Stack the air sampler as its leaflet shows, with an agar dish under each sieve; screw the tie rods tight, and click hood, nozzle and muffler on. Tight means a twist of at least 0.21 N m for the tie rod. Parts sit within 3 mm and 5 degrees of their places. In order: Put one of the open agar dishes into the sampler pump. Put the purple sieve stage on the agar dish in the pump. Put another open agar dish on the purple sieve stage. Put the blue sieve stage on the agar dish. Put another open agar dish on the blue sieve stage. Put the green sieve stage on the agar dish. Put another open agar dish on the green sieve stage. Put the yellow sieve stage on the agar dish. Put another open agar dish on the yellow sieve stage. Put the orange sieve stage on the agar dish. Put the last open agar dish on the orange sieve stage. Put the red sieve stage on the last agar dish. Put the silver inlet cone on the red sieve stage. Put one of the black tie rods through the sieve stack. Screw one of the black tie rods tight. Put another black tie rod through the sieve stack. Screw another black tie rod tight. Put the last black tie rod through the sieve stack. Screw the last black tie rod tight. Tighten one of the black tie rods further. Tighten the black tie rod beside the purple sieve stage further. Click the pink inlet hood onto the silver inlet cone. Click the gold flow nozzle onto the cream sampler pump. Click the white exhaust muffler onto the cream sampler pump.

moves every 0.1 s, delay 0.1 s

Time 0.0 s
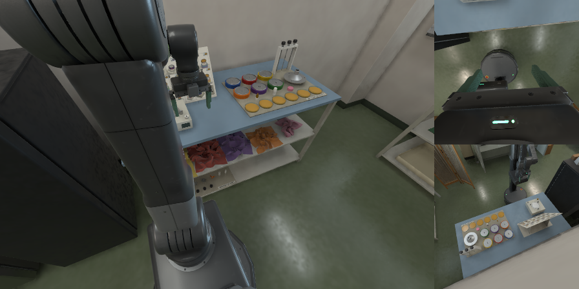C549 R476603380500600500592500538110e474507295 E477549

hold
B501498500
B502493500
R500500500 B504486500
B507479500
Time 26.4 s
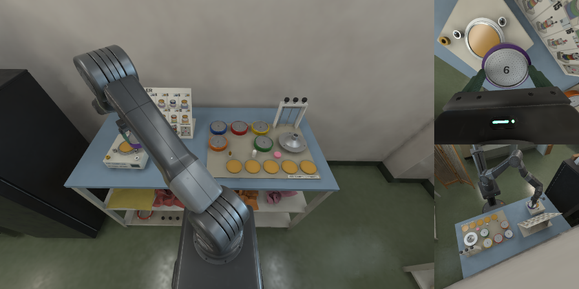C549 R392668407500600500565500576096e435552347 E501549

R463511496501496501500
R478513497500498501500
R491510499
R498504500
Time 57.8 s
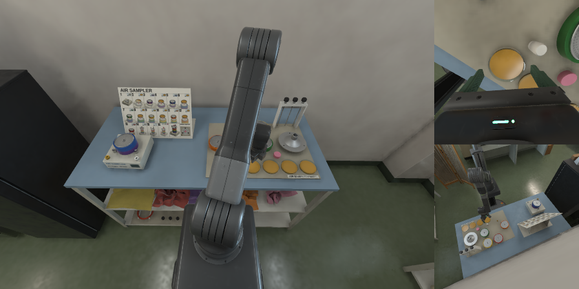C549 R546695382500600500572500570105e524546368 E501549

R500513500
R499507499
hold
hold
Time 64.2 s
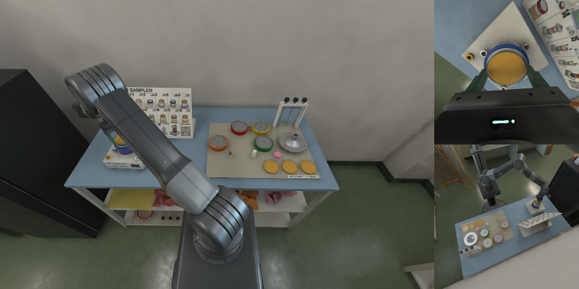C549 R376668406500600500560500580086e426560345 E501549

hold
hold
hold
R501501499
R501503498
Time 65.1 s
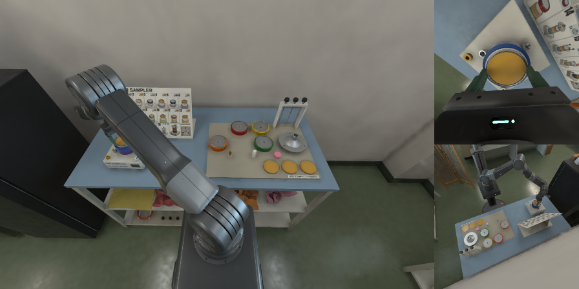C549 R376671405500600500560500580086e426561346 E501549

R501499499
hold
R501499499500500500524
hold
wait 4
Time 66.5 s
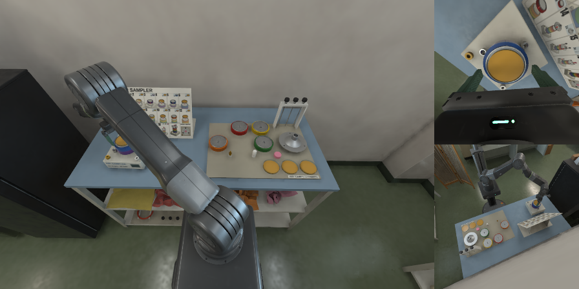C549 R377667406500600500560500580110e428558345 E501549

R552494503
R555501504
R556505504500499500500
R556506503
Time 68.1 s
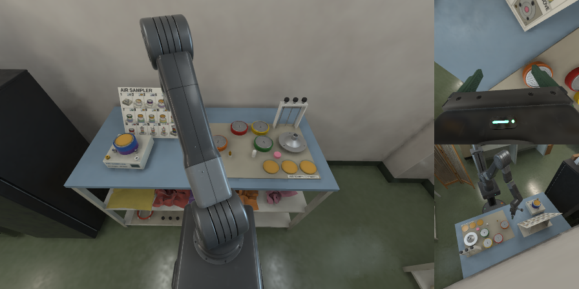C549 R468672413500600500558500581110e472538359 E501549

R556506503
R555506504
R555506504
R555506504500499500500
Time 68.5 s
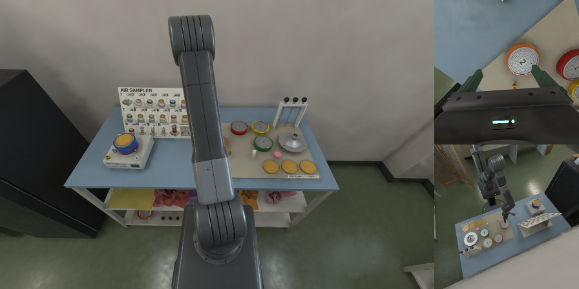C549 R492675415500600500558500581110e485539364 E501549

R555506504
R555506504
R555505504
R555506503
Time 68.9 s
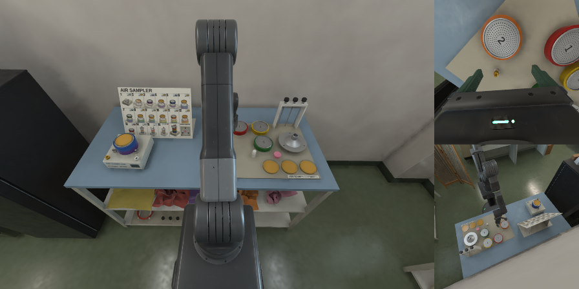C549 R515678417499600499558501582110e499542368 E501549

R555506503
R555506504
R555506504
R554506503
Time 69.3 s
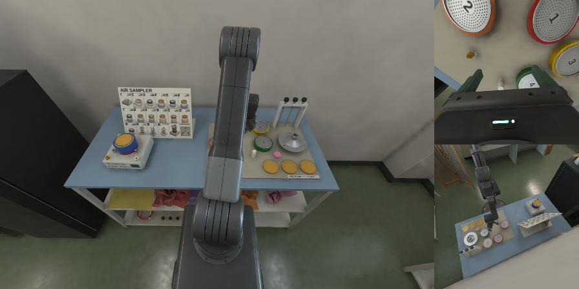C549 R539681419499600499557501582110e514547371 E501549

R551508503501499499500
R547509503
R534511502
R519512501
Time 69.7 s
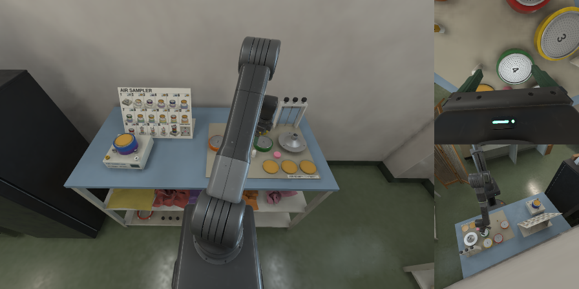C549 R561685421500600500557500582110e528554372 E501549

R507507500
hold
hold
hold
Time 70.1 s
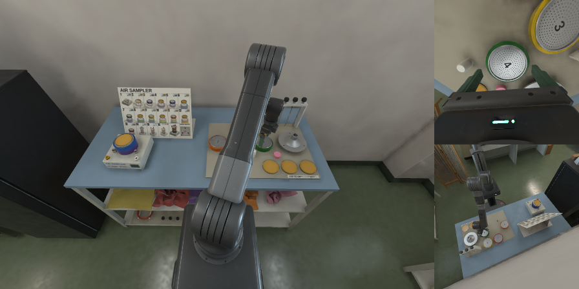C549 R567688421500600500557500582110e531558373 E501549

hold
hold
R498500500
R497500500
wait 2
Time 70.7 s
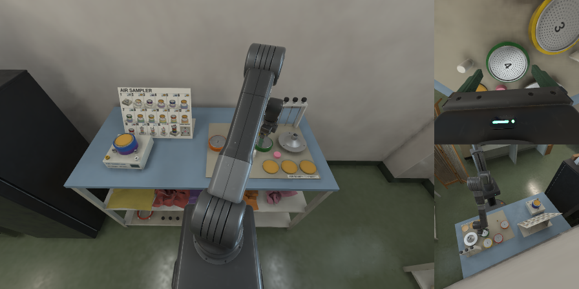C549 R566688421500600500557500582110e531558374 E501549

hold
R500505501
R501512502
R500515502
R499513500
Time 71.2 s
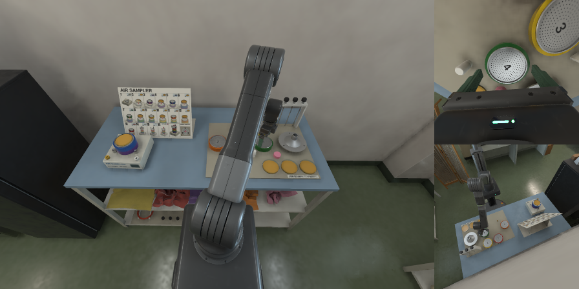C549 R566691422500600500557500582110e531560375 E501549

R499507499
hold
hold
hold
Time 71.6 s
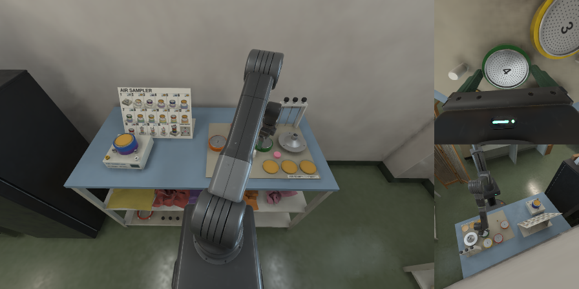C549 R566695422500600500557500582110e532562376 E501549

R499499499500500500478
hold
hold
hold
hold
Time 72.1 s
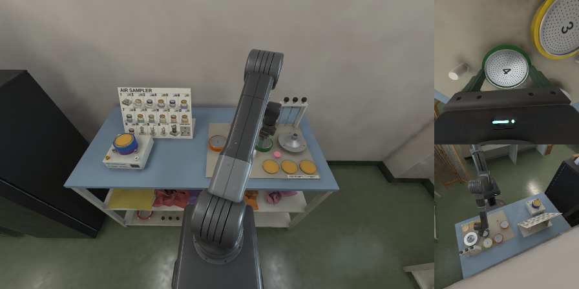C549 R566695422500600500557500582096e532562376 E501549

hold
R499493500500500500492
R497483499
R489473498
R476465497
R463467496
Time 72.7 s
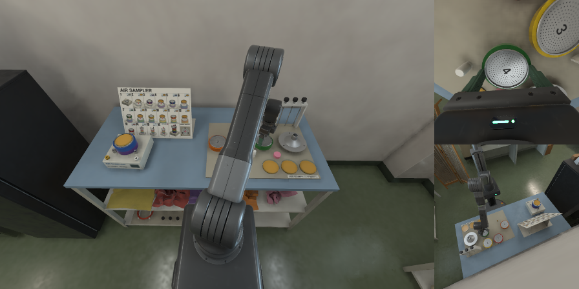C549 R564689422500600500557500582096e530558374 E501549

R453475496
R448484495
R446488495500501500500
R446490494
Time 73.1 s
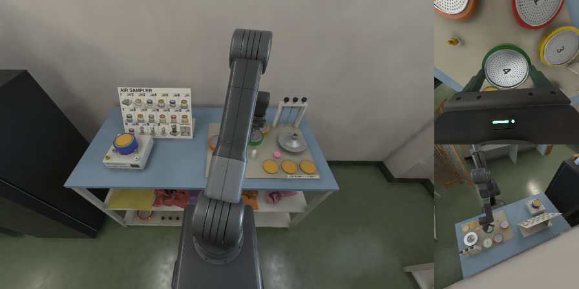C549 R546678420500600500557500582096e518547370 E501549

R446491494
R447491495
R447491495
R446491495
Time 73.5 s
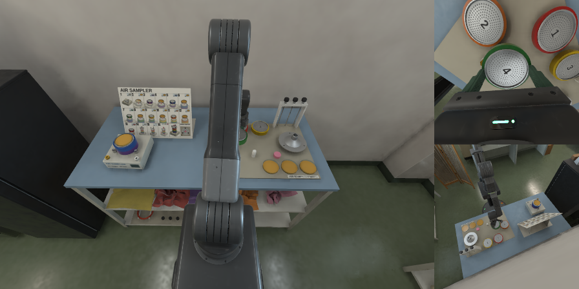C549 R523675418501600500558499582096e504541367 E501549

R446491494
R447491494
R447491495500501501500
R447491495
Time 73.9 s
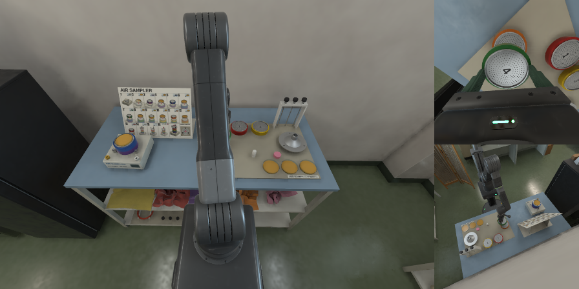C549 R500671416501600500558499582096e490537363 E501549

R447491495
R447491494
R447491494
R447491495
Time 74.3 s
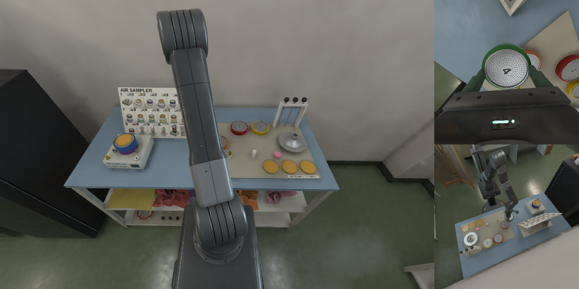C549 R477668414500600500558500581096e478535358 E501549

R447491495
R447491495
R448491494
R448491495
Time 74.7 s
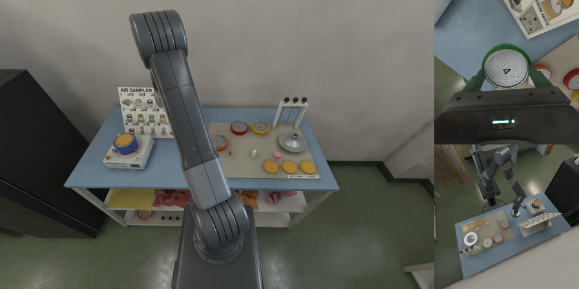C549 R454665412500600500558500581096e466535353 E501549

R448491495500501500500
R447491494
R447491494
R448491495500500501500
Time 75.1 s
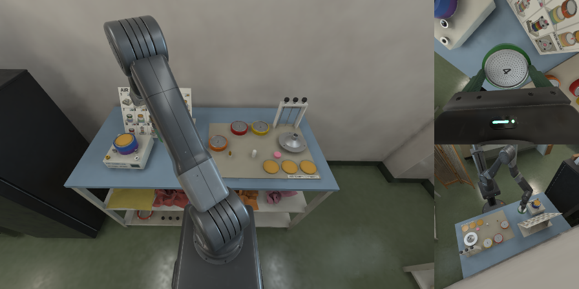C549 R431661411501600500559499581096e455537349 E501549

R449491495
R448491495
R447491494
R448491494
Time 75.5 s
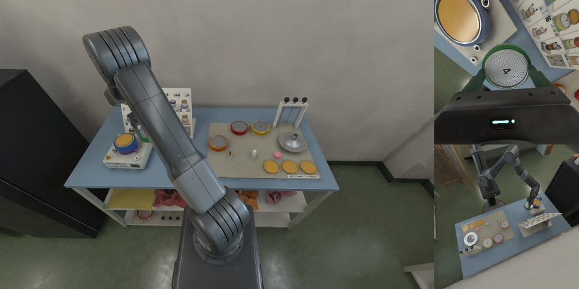C549 R408658409500600500559500580096e445542346 E501549

R448491495
R449496495
R452503495
R464510496
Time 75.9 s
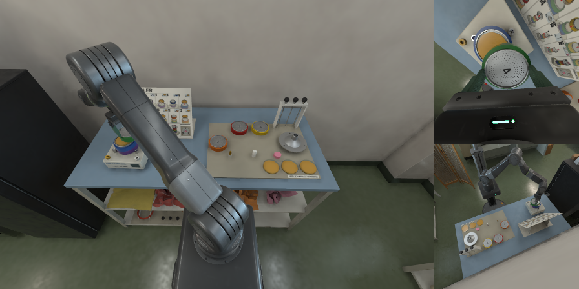C549 R386656407500600500559500581096e434549344 E501549

R481514497
R494512498500501501500
hold
hold
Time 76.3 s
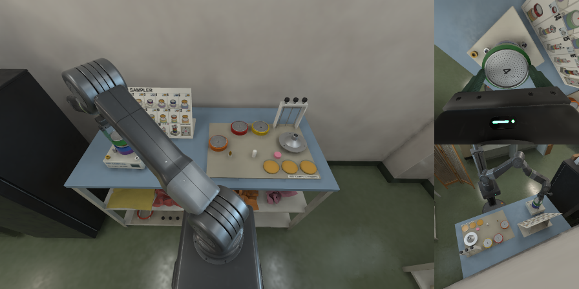C549 R375661406500600500560500580096e428557344 E501549

hold
R501499500
R501500499
R502502499
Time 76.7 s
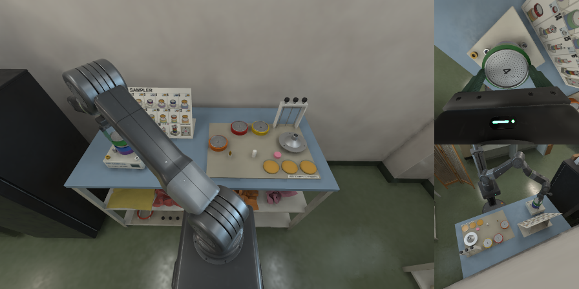C549 R375662406500600500560500580096e428557344 E501549

R502503499
R501504499
R501504499
R501503499
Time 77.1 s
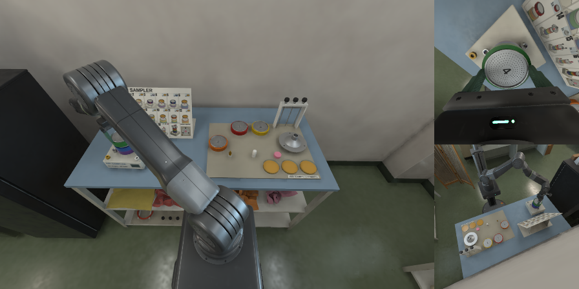C549 R375664406500600500560500580096e428558345 E501549

R501503499
R501503499
R501503499
hold
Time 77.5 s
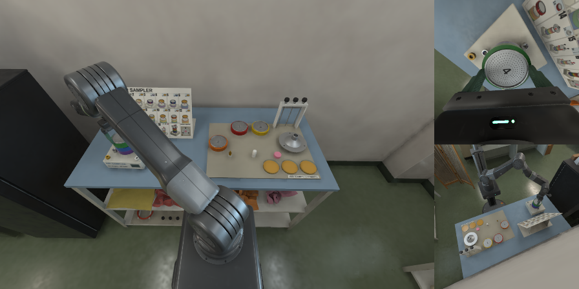C549 R375666406500600500560500580096e427559345 E501549

hold
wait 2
R501500499500500500514
R501500499500500500509
hold
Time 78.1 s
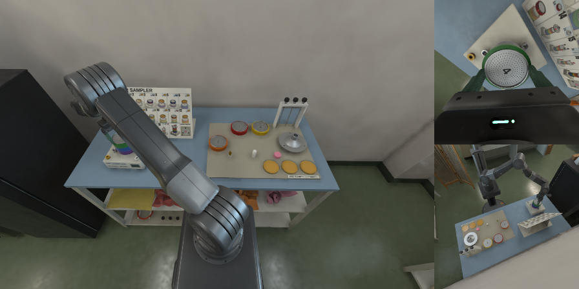C549 R375666406500600500560500580097e427559345 E501549

hold
hold
hold
hold
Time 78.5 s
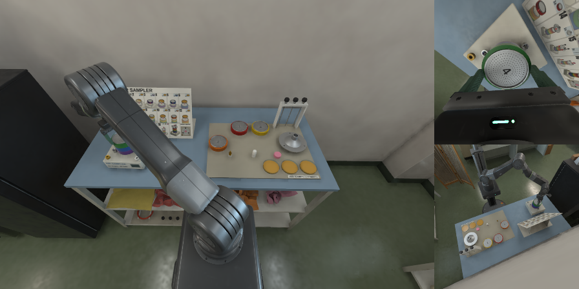C549 R375666406500600500560500580105e427559345 E501549

hold
hold
hold
R502498498
R503498498
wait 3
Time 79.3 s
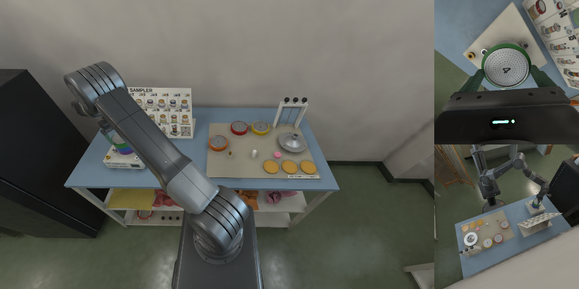C549 R376666406500600500560500580105e427559345 E501549

R503489499
R507479498
R523478496
R541486494500501500500
R551495494
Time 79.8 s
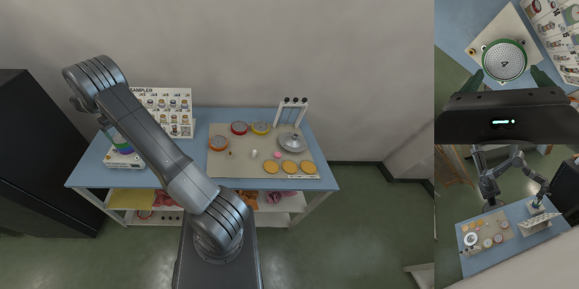C549 R380660405500600500560500580105e431553344 E501549

R553503493500501500500
R554507493500502500500
R554508493
R554508492500501499500
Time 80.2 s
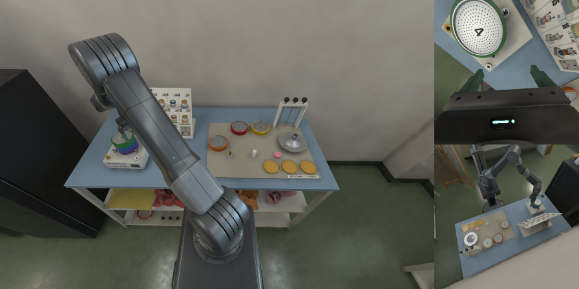C549 R402661403499600500562500579105e442542343 E501549

R553508492500501499500
R553508493
R554508493500501500500
R554508493500502500500
